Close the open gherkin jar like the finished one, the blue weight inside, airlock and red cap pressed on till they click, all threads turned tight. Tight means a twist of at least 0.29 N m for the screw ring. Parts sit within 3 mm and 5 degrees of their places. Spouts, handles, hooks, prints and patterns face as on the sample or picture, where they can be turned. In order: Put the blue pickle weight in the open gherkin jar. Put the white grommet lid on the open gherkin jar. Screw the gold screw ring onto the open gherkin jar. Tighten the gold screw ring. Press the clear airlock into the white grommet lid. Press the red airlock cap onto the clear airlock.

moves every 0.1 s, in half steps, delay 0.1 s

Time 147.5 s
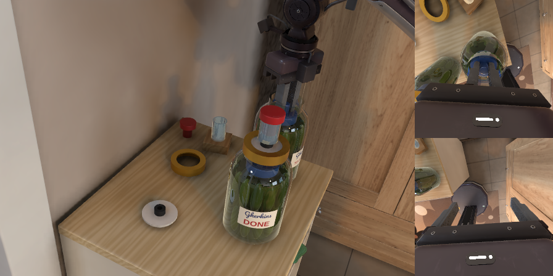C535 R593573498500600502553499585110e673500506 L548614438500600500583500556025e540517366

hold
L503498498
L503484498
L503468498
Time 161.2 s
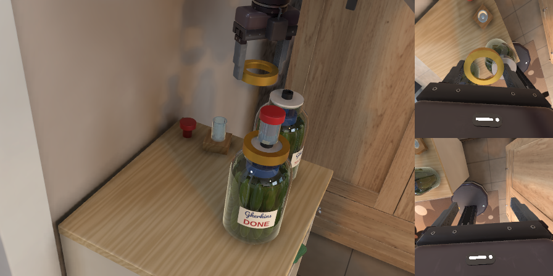C535 R593573498500600502553499585110e674500506 L537594438499600500589501545078e546508361

L579524497500494497500e495506532
L549530498
L524526499
L512518499
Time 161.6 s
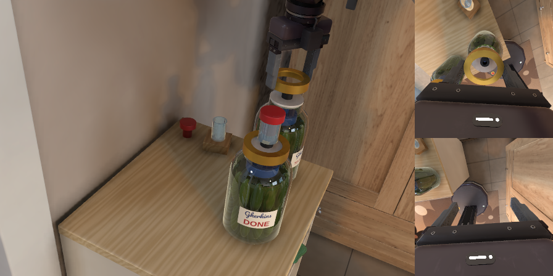C535 R593573498500600502553499585110e673500506 L548599438500600500588500547078e546508362

hold
L505500496
hold
hold
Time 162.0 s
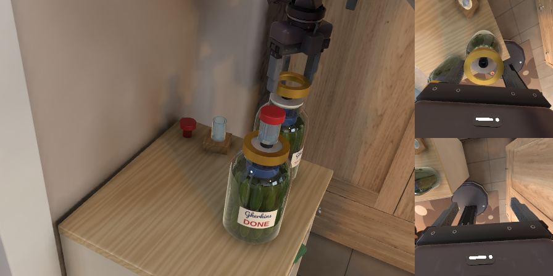C535 R593573498500600502553499585110e674500506 L548600438500600500588500547078e545509363

hold
L503510498
L503520498
L503524498
L503524498
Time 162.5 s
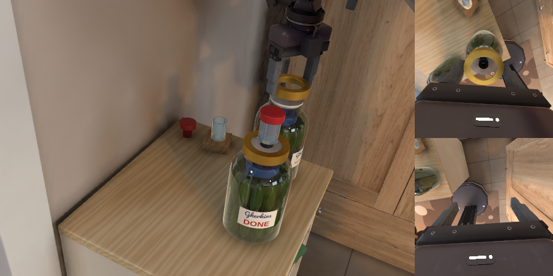C535 R593573498500600502553499585110e674500506 L548602438500600500588500547078e545510363

L503524498
L503520498
L503516498
L505512496
